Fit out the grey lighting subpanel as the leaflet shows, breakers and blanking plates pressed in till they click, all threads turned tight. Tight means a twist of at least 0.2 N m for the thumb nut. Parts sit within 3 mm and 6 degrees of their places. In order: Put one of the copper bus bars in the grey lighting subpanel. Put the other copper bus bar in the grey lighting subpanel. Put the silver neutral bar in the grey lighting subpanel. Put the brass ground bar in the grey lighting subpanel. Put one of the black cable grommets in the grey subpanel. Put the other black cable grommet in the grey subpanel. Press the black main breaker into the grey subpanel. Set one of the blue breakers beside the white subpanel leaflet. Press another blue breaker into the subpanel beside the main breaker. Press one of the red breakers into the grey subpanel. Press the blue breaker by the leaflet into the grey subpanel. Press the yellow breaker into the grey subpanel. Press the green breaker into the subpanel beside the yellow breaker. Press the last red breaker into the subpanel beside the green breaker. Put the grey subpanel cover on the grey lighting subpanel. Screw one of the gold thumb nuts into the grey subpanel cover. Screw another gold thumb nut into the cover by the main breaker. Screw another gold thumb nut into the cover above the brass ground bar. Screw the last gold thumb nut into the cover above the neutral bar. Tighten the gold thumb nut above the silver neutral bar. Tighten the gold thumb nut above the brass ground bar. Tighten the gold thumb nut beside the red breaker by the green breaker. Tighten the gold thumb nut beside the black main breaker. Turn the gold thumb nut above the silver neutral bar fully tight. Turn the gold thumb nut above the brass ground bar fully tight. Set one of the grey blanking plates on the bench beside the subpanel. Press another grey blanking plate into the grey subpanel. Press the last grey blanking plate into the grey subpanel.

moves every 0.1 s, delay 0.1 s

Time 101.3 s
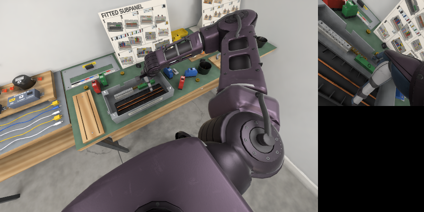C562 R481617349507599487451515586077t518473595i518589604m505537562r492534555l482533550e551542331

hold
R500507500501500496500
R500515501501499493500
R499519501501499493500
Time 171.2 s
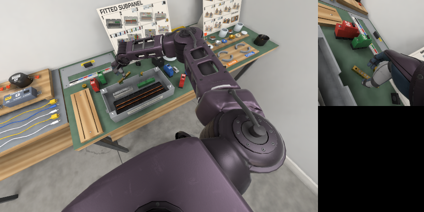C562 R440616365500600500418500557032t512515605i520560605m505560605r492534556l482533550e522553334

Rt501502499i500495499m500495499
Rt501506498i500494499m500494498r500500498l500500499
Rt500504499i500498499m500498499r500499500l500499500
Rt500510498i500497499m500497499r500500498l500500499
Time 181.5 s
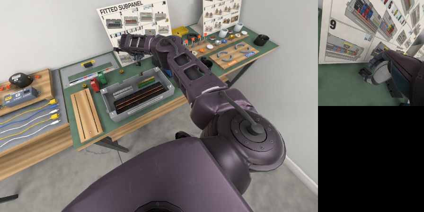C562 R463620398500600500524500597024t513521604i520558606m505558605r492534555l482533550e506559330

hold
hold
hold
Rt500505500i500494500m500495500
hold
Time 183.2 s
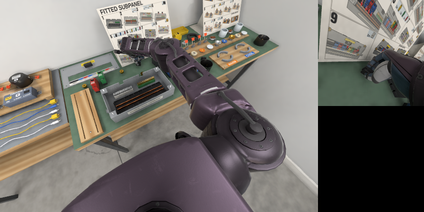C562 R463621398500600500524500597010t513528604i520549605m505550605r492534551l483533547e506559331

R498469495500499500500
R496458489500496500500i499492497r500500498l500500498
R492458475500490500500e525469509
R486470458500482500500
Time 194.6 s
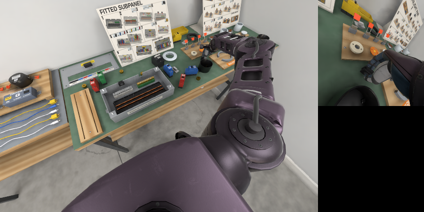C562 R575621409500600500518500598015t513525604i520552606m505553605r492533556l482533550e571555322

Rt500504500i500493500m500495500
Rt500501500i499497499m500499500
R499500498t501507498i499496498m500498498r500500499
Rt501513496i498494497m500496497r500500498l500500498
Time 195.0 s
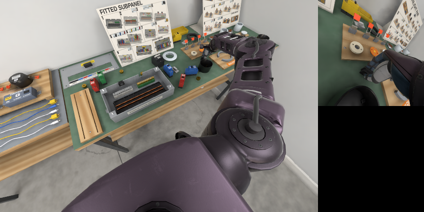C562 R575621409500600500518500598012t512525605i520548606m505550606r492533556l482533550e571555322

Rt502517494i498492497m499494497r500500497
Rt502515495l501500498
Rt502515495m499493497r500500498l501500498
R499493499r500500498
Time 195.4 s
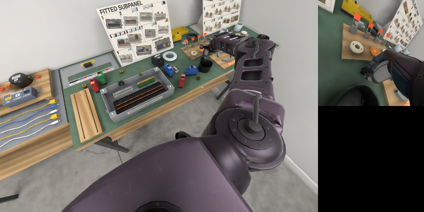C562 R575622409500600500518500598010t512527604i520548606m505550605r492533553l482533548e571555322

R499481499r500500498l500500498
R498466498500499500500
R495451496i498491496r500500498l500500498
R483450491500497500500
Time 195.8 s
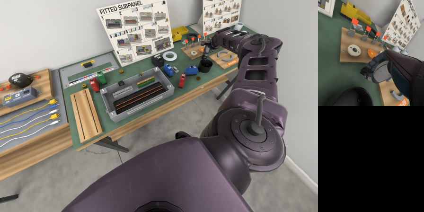C562 R575613408500600500517500599010t512527604i520548606m505549605r492533551l482533546e574550319

R465460483500494500500
R450476476500491500500i499491497m500494498r500501498l500501499e514489487
R442489474500489500500e509493492
R438497472499488500500e504496496
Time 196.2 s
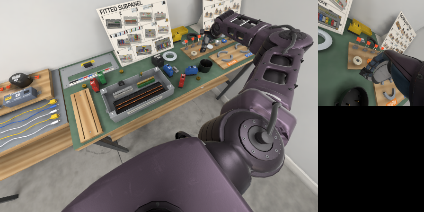C562 R561598402500600501508499600009t512527604i520548605m505549605r492534549l482533544e581545315

R437499472499488500500e499498501
R437499472499488501500r500501499l500501499e495497504
R437499471499488501500
R439499471499488500500
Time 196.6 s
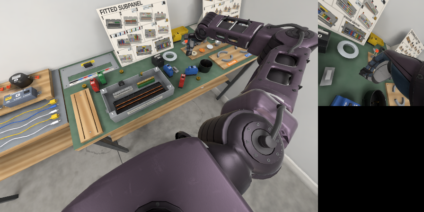C562 R536598392500600501492499600009t512527604i520548606m505550605r492534548l482534543e579544316

R438499472499488500500
R438500472499488500500r499501499
R438499472500489501500
R439498472500489501500e473494517
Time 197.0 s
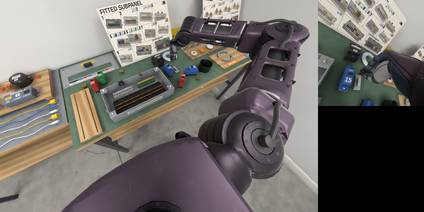C562 R512597381501600500476500597009t512527604i520548606m505550605r492535547l482535543e572543322

R439498472500488500500e468493518
R439498472500488500500e464494518
R439499472499488500500e461496517
R445503474499490501500e464497514
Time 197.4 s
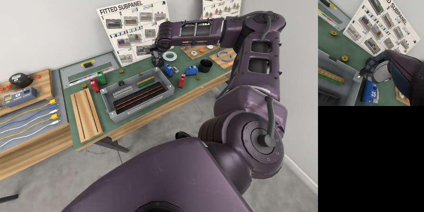C562 R487597370500600501461500592009t512527604i520548606m505550605r491536547l482535543e558540329

R455510479500491501500
R470516485500494500500
R485517493
R496513497
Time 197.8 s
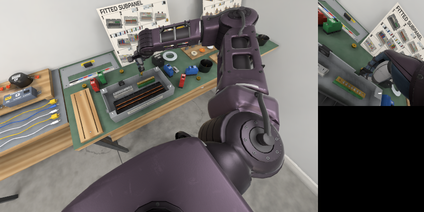C562 R471601363501600500451500587009t512527604i520548606m505550605r491536547l482535543e548542332

R500506499
hold
hold
hold
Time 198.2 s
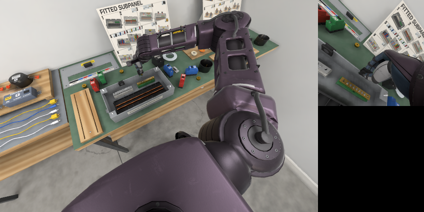C562 R471604363500600500451500587009t512527604i520548606m505550605r491536547l482535543e548543333

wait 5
R500500499
hold
hold
R500501500498501504500
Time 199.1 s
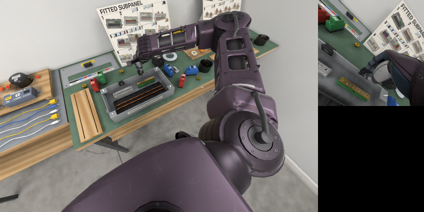C562 R471604363500600500451500587009t512527604i520548606m505550605r491536547l482535543e548543333

R501502501496501508500
R501502501495501510500
R501502500495501509500
R500504499
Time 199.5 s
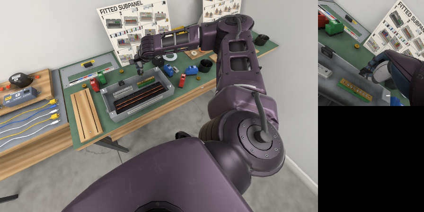C562 R471605364490599495452500588009t512527604i520548606m505550605r491536547l482535543e552545331

R499505499
R499506499
R499508499
hold
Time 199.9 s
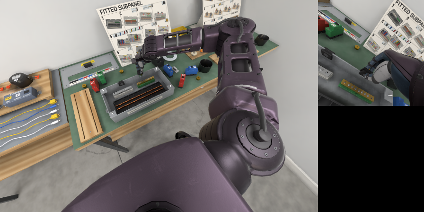C562 R471606364487599493453500588009t511527604i520547605m505550605r491536547l482535543e552546331

R499505499t505515495i498492497m500493496r500501500
R498503498502500497500
R497503498503500495500
R496504497504500493500
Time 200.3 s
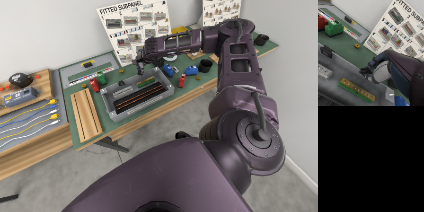C562 R471607364489599494453500588009t511527604i520547605m506549605r491536547l482535543e551546332

R496505498504500494500
R495506497503500494500
R495507497502500495500
R496507498e491499502
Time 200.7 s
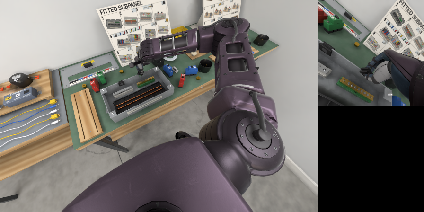C562 R471608364497600499453499588009t510526604i520547605m506549604r491536547l482535543e547546333

R497506498501500498500t507516495i499494498m499495498
hold
hold
hold
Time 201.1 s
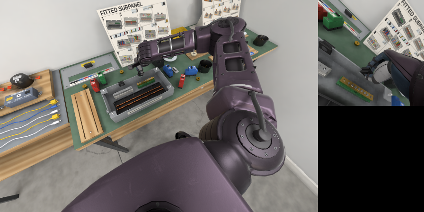C562 R471609364499600500453499588009t511526604i520547605m505549604r491536547l482535543e547546333

R497501498
R497498498
R497494498
R497492498
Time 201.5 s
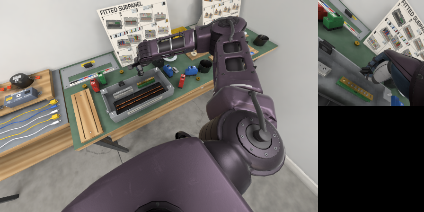C562 R471608363499600500453499588010t512526604i520548606m505549604r491536547l482535543e547545333

R498493498i498491497m500495499
hold
hold
hold
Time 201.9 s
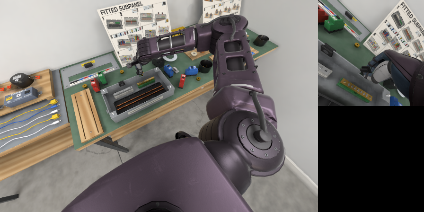C562 R470606363499600500453499588009t515527604i520549606m505549605r491536547l482535543e547545333

hold
R501499501498499505500t501515495i498489496
R502498502497498510500
R504498502496498512500
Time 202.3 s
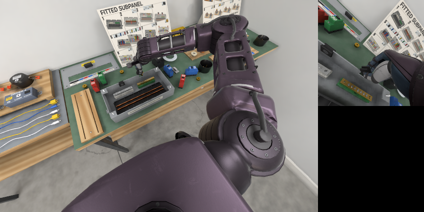C562 R471606364495600498452499588009t514527604i520549606m505549605r491536547l482535543e550546332

R503499501497499511500
R501501500498499507500
R500503499
R499505499t500515495i499489496
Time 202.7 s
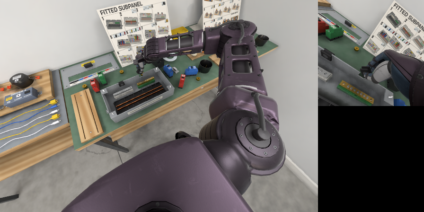C562 R471606364482598495451496587009t514527604i519549606m505549605r491536547l482535543e554548331

R499505499
R500503499
R501501500
R501501500502500497500
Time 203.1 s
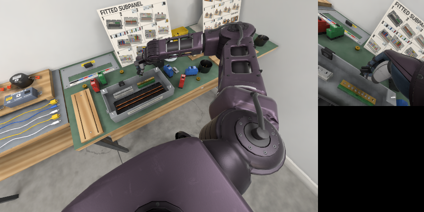C562 R471608364482598495451496587009t513527604i521549606m505549606r491536547l482535543e554548331

R499502499503501494500
R498503498504501493500
R499503499504500494500
R499505499503500495500
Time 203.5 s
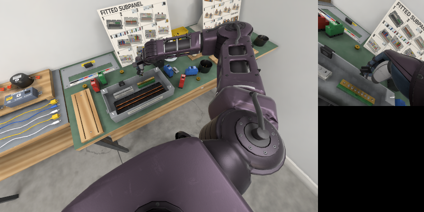C562 R471608364489599498451496587009t513527604i521549606m505549605r491536547l482535543e552548332

R499506498503500495500
hold
hold
R500506499
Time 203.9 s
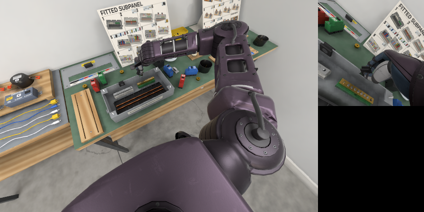C562 R471608365494600502451495587009t513528604i521549606m505549606r491536547l482535543e550548333

hold
hold
R500502499
R500498499
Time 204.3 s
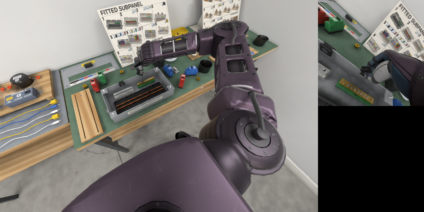C562 R470608365494600502451495587009t513528604i521549606m505549606r491536547l482535543e550548333

R500495499
R500492499t501514495m500493496
hold
R499496498
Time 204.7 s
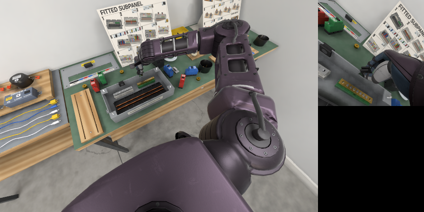C562 R471606364494600502451496587009t512527604i521548606m506549605r491536547l482535543e550547332

hold
R499499499
hold
hold
R500499500497500502500i498491497m499494498
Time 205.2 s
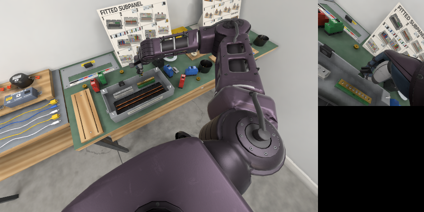C562 R471606364494600502451496587009t512527604i521548606m506549605r491536547l482535543e550547332

R500499502495501504500
R501499503494501506500
R500499503495501506500
R500501501
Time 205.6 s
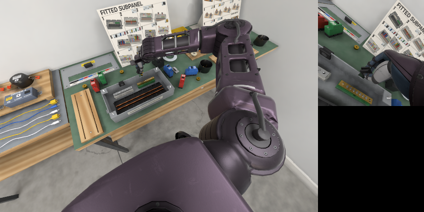C562 R471606365488599495452499588009t512527604i521548606m505550605r491536547l482535543e552547331

R500503499t503515496
R500504499
R500504499e499498501
R500503500e500498500
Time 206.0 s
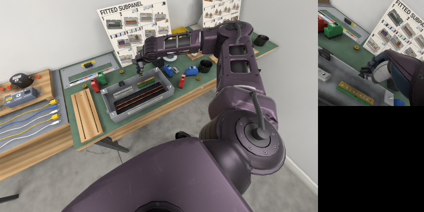C562 R471607365486599494452499588009t512527604i521548606m505550605r491536547l482535543e552548331

R501502500e499499501
R500502499502500497500
R500503499503500494500
R499504499504500493500
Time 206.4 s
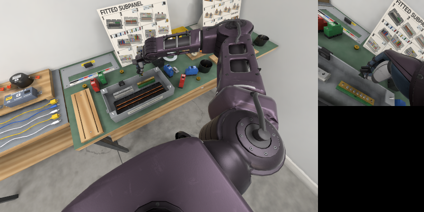C562 R471607365488599495452498588009t513527605i521548606m505549605r491536547l482535543e551547332

R499503499504500493500
R499505498503500494500i497489496
R499506498502500495500
hold
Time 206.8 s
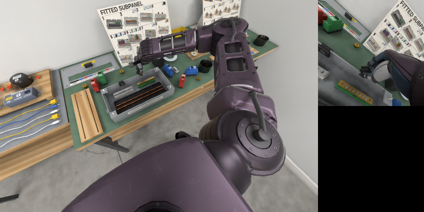C562 R470608365496600500452498588009t514527604i521549606m505549605r491536547l482535543e547546333

R500506499501500498500
hold
hold
R500502499
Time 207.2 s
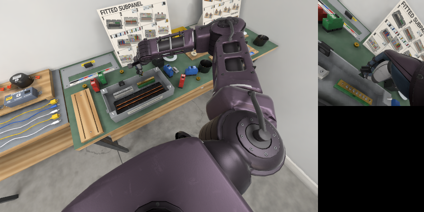C562 R470608366498600501452498588009t513527604i521549606m505549605r491536547l482535543e547546333

R500498499
R500495499
R500492499
R500493499
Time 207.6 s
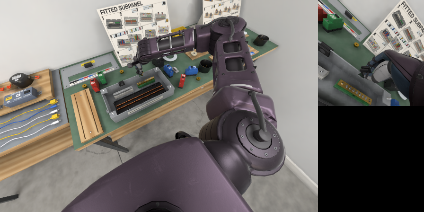C562 R470607365498600501452499588009t513527605i521548606m505549606r491536547l482535543e547545333

R500496498
hold
hold
hold
R500499501498499506500
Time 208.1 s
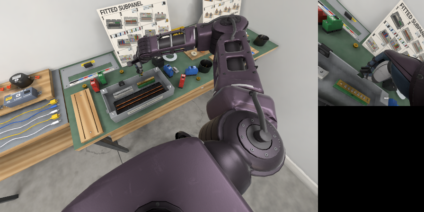C562 R470606365499600501452499588009t513527605i521548606m505549606r491536547l482535543e547545333

R502499503496499511500
R503499503496498513500
R503499503496498512500
R501501501498499508500
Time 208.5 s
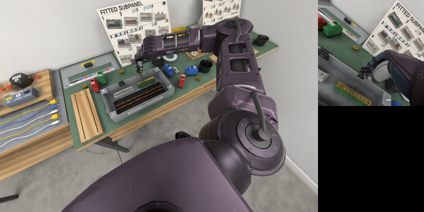C562 R471605366485599496450496587009t513527605i521548606m505549606r491536547l482535543e553547331

R500504500
R499505499
R499504499
R500503499
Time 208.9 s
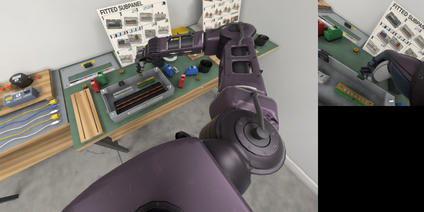C562 R471607367480598495450495587009t513527605i521548606m505549606r491536547l482535543e554549331

R501501499
R500501499501500497500e496495502
R499501498503500494500
R497501498504500493500
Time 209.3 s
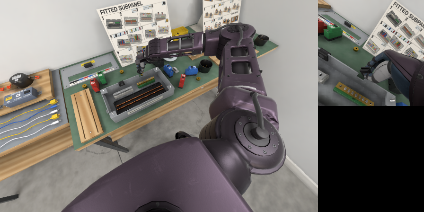C562 R471607367482598495450495586009t512527605i521548606m505549606r491536547l482535543e553547331

R497501498504500494500
R497502498503500495500
R498503498503500496500
R499503498502500497500
